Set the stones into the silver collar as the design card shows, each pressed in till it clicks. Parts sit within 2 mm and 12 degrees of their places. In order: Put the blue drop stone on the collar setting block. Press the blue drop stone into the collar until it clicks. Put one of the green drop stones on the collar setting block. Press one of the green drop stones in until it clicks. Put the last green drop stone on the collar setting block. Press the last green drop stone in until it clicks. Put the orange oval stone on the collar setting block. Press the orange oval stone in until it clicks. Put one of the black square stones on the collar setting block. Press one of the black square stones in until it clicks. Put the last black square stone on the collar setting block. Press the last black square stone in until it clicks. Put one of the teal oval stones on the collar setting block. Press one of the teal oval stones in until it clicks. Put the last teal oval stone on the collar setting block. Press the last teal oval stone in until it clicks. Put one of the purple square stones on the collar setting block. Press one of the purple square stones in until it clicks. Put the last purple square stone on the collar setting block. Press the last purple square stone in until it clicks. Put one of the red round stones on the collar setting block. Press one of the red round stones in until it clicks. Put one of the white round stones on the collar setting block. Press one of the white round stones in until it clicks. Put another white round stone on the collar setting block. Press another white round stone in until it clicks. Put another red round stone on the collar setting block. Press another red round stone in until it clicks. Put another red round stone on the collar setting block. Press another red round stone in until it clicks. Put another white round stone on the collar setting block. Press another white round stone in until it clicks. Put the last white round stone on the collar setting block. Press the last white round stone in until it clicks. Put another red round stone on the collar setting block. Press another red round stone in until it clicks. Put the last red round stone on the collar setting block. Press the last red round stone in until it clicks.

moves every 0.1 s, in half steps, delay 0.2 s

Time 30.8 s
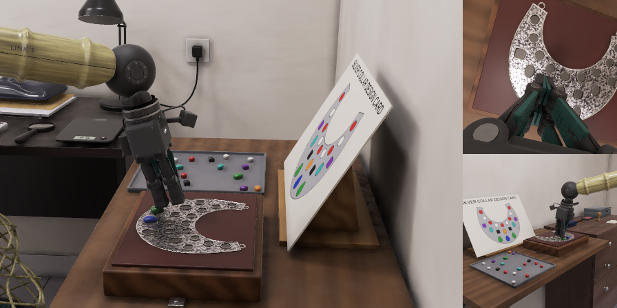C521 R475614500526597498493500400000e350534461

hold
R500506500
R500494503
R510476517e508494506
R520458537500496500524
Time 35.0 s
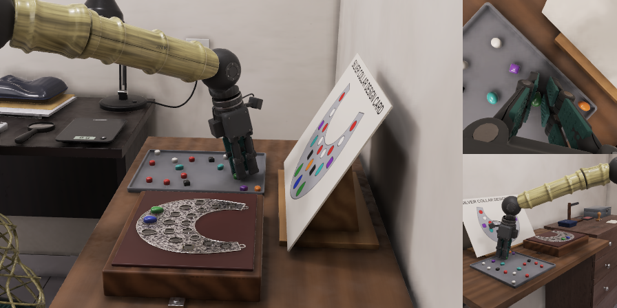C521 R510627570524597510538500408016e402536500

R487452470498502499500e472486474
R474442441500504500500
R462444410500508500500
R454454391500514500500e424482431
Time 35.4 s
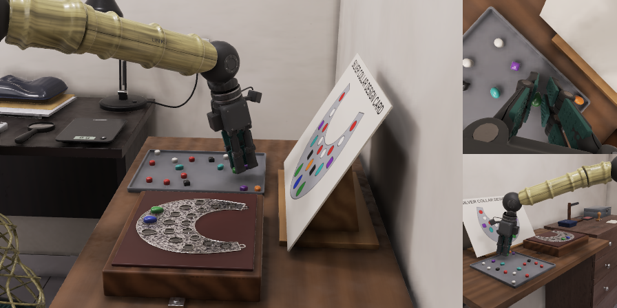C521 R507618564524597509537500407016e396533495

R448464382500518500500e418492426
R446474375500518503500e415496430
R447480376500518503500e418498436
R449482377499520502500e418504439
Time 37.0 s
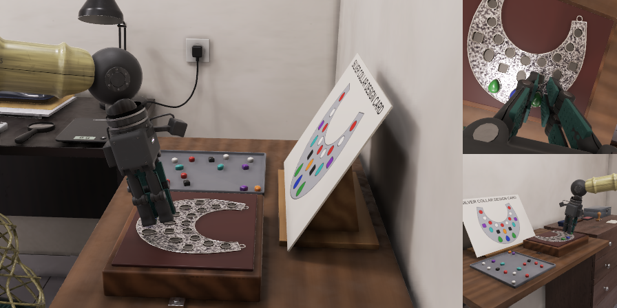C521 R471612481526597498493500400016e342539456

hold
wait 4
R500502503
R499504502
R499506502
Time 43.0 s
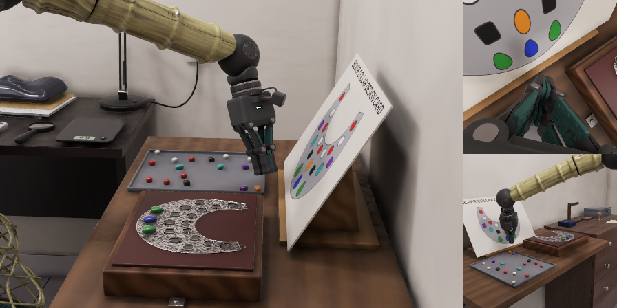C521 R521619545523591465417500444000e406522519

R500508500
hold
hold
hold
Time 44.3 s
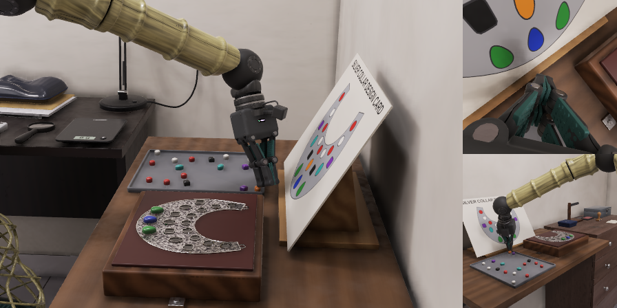C521 R521624546523591464416500446000e409524521

R499504502e502508494
Re502508494
R500504500
R500502500
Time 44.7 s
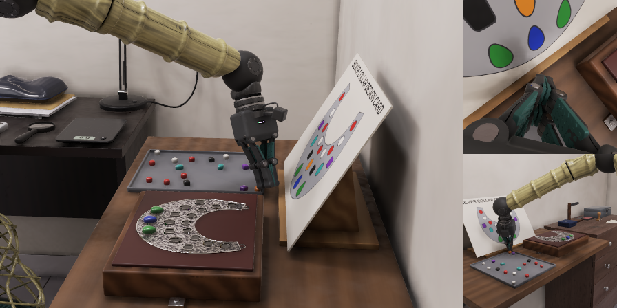C521 R521625546523591464416500446000e409525520

R500502500
R500504500
R500500500
hold
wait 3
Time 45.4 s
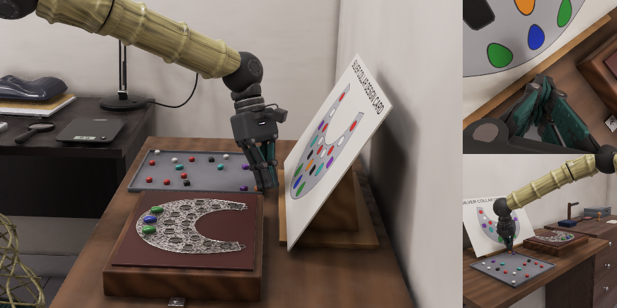C521 R521626546523591464416500446000e409525520

hold
R499498502
R496498502
R495498504
R494498508
R491500516
R486500522
R483502527
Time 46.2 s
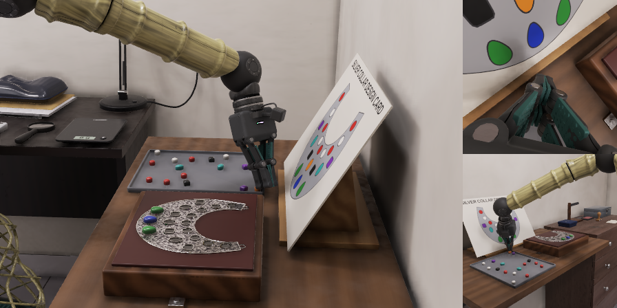C521 R520625547523591464416500446000e409524521

R483504527
R483504527
R484502525
R487504520e500498503
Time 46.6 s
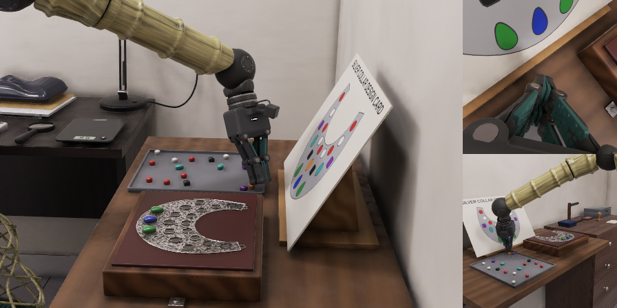C521 R516625553523591464416500446000e408522523

R492502514
R495494506
R498486503500498500521
R503486502502478501500
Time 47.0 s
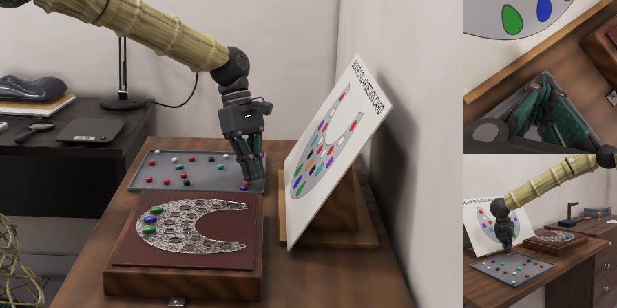C521 R515625556523591464416500446000e408521523

R505492504503454502500e482506457
R505498504503442502500e479512445
R505498506503438502500
R504498511502436501500e480522443
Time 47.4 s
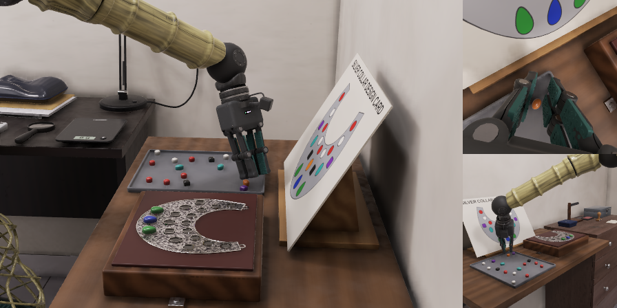C521 R515623557530591473434500425021e404521516

R503498512503436502500e481530441
R501500508502438504500e484534444
R503498510502436504500
R500500513502436504500
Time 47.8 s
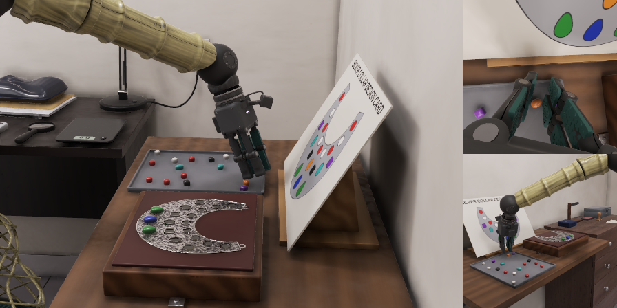C521 R516622559537592488470500405021e401527505

R499500512502436501500e492546454
R497502510500436503500e493552455
R497502510500438503500e499552464
R496502512500438503500e501548471
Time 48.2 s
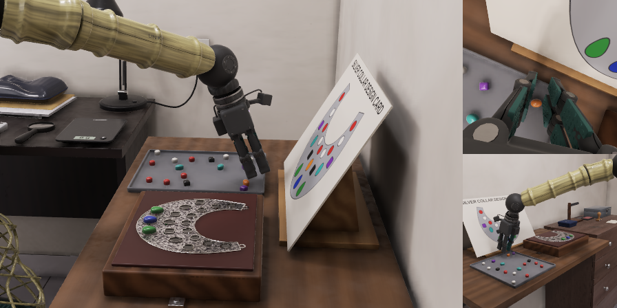C521 R516622561536593506517499401021e399536495

R496502512500440503500e505550476
R497502508500460503500
R499502502500482500500
R498500503500494500500
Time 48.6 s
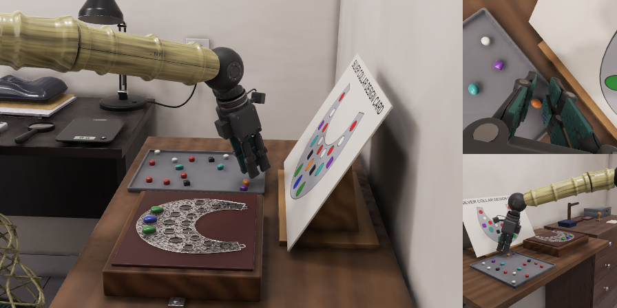C521 R515623564528594520557500418021e400545491

R499498502
hold
hold
hold
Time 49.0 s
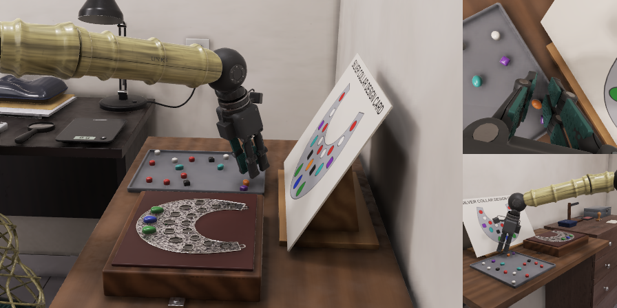C521 R515623564527594521561500421021e400546490

hold
R498498503499484502500
R496498505499466502500
R495498504499448502500
R492500504496432502500e516540499
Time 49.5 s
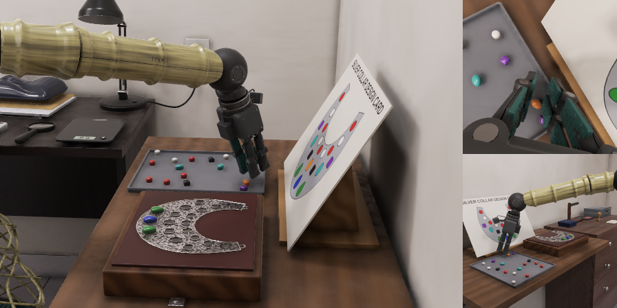C521 R515623564525594522567500426021e400547490

R490500503496424502500e519542504
R490502500496424502500e521540508
R488500499496426502500e522530514
R488502499494426501500e523522519
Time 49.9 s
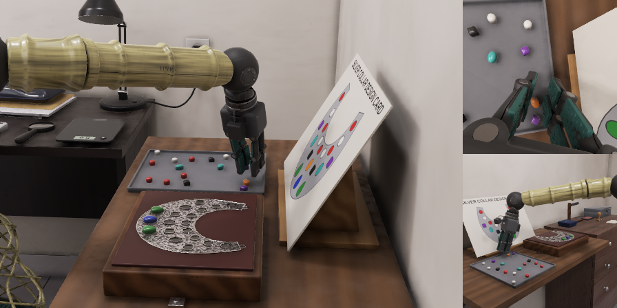C521 R513623564511595529594499467021e404556491

R490502500496432499500e520516520
R490502500497442500500e517514518
R492500497497458500500e510506513
R496500499498474499500e508504509
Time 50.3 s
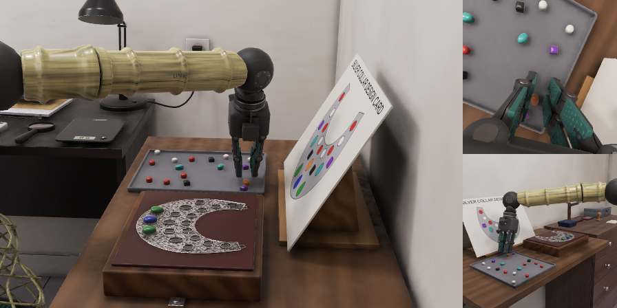C521 R511623564496596527598499518021e408560494

R499500502498488499500
hold
hold
R500504500500504500500
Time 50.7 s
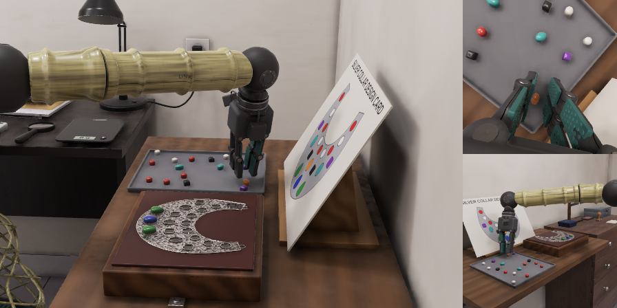C521 R510623563491597524594500535021e409560495

R500510500500508500500
R500514500
R500514500
R500510500
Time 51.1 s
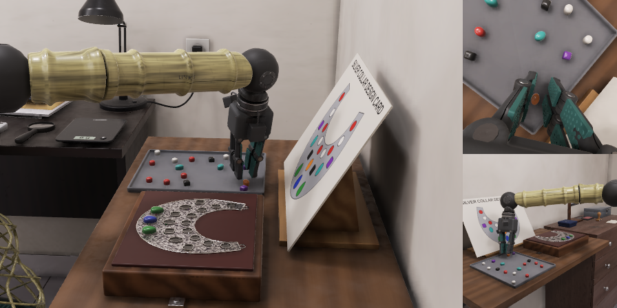C521 R510625563492597525595500531021e409560495

R500508500
hold
R500502500
R500500500500500500487
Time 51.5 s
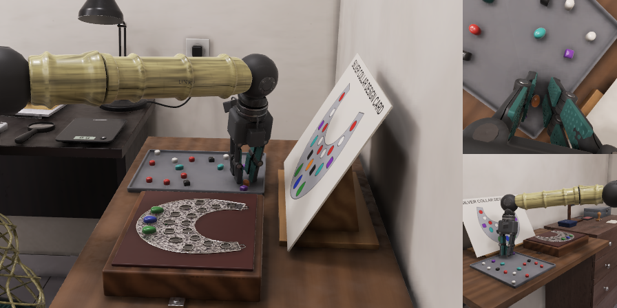C521 R510627563492597525595500531021e409561495

hold
hold
hold
hold
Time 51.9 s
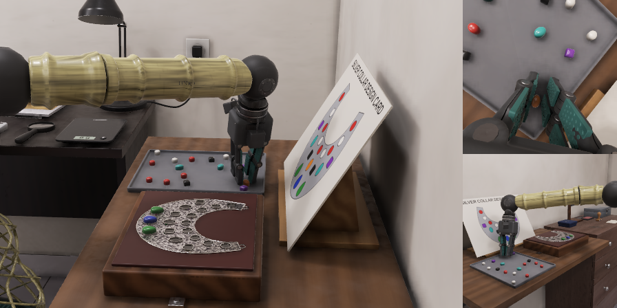C521 R510627563492597525595500531012e409561495

hold
R499488502
R498476499499502502500
R492458487499506502500e487482490
R486448472500512500500e473476475
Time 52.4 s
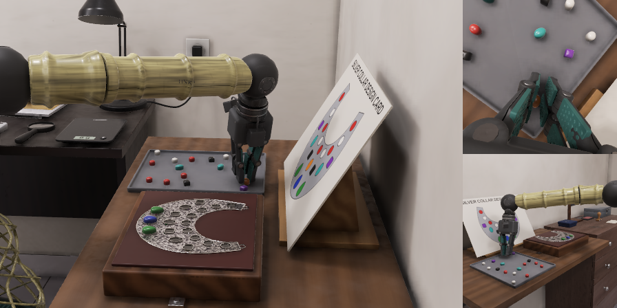C521 R510625563492597525595500531012e408560495

R476444448500528500500e458474456
R470450430500544500500
R467462421500558500500
R468468416500570500500e423472436
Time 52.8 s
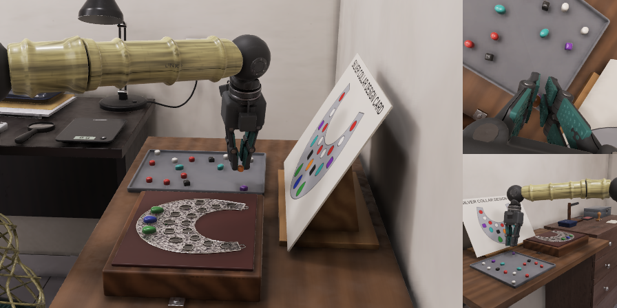C521 R505614553497597525599500511012e399554486

R469474415500574500500e422476440
R468480409499574502500e422476444
R466484408500574503500e423478450
R463486405499574502500e423480453
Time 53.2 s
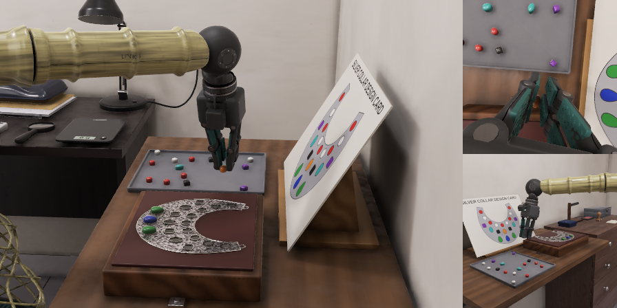C521 R498608534511597524591500459012e383548473

R461490404499574502500e422482457
R461494404499574502500e426484462
R461500404497574500500e431490466
R460502403497574500500e433490470
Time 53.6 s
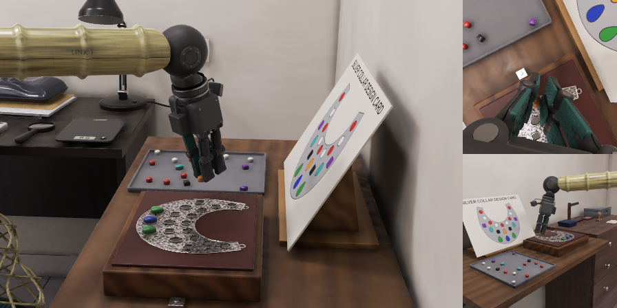C521 R490607514521597515556501417012e366545464

R463508413499570502500e443494476
R468514426499562502500e456498482
R478520446497548500500e471500489
R483524465497532500500
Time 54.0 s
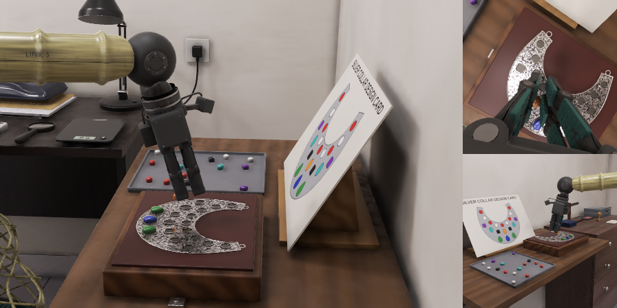C521 R482608495526597503508501400012e353544458

R492520484499514502500
R498516496500504500500
hold
hold
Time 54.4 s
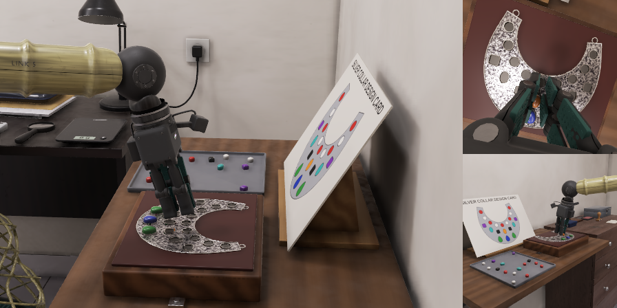C521 R480613490526597498493500400012e351545457

hold
R502502501
R502504501
R500506500
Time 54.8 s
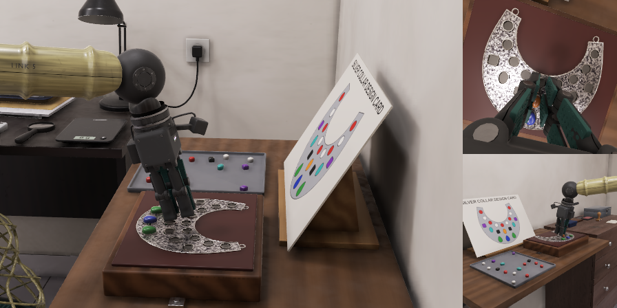C521 R480614490526597498493500400012e351545457

R499504502
R499504502
R500504503
hold
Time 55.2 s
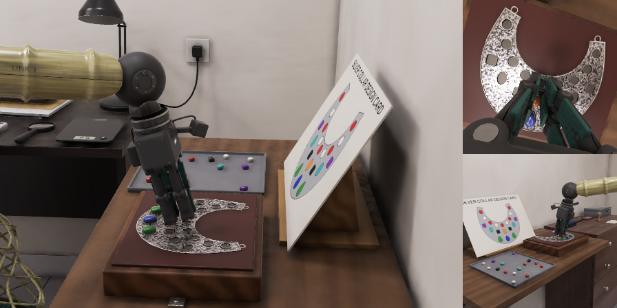C521 R480615490526597498493500400012e351545457

hold
hold
R500502500500500500510
R500502500500500500506
hold
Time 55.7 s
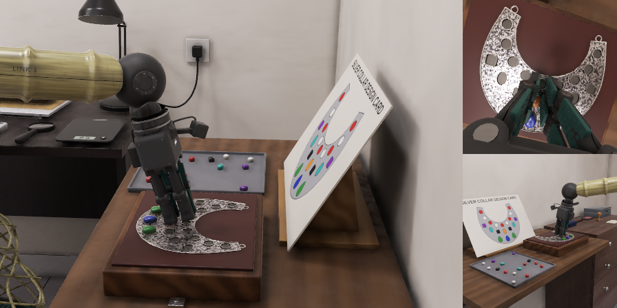C521 R480615490526597498493500400013e351545457

hold
R500492503
R502484501
R504482501
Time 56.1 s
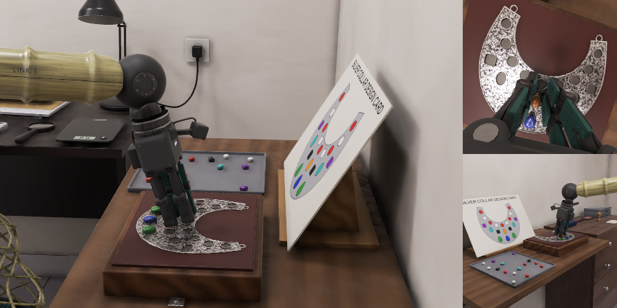C521 R480615490526597498493500400018e352545457

R506486502
R506492502
hold
R502498501
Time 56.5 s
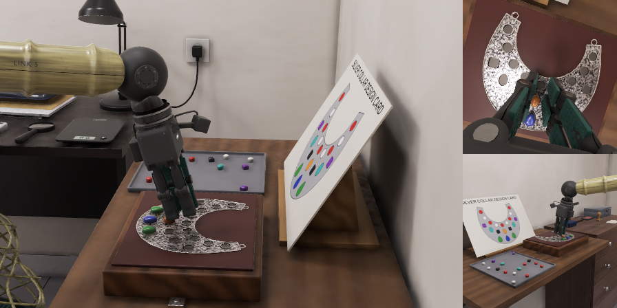C521 R481612490526597498493500400018e352544458

R500498500500500500482
hold
R499500502
hold
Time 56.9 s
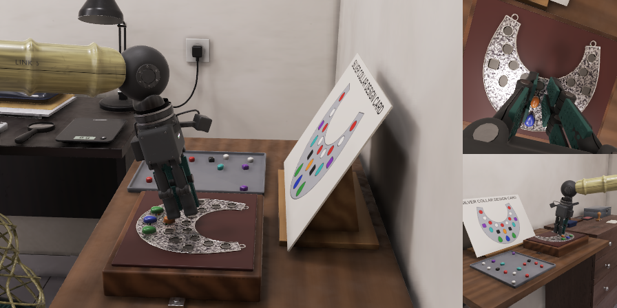C521 R481612490526597498493500400000e352544458

hold
R502504501
R502508501
R499512502
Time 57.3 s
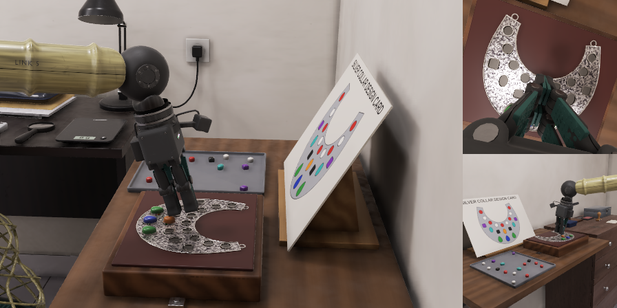C521 R481613490526597498493500400000e352544458

R499512502
R499514502
R499516502e502512497
hold
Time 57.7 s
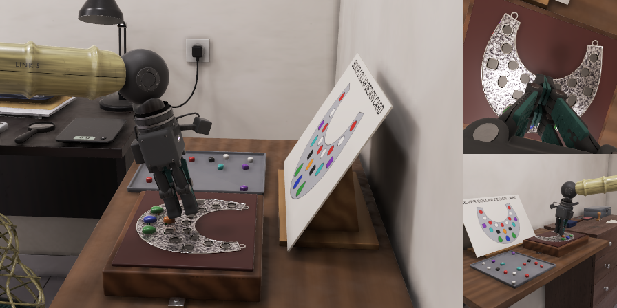C521 R481614490526597498493500400000e353544458

hold
R499514502
hold
hold
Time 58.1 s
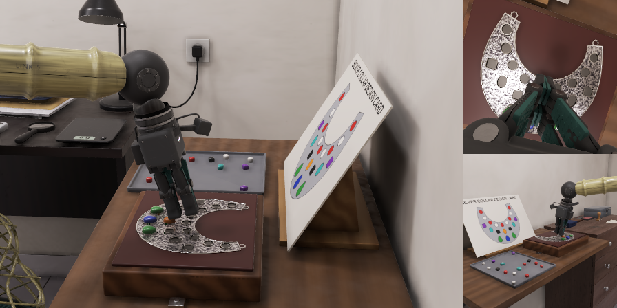C521 R481614490526597498493500400000e353545457

R499504502
R499492504
R501472523
R500456547500498500521
R500462577500492500500e518476516
R500480597500490500500e527478520
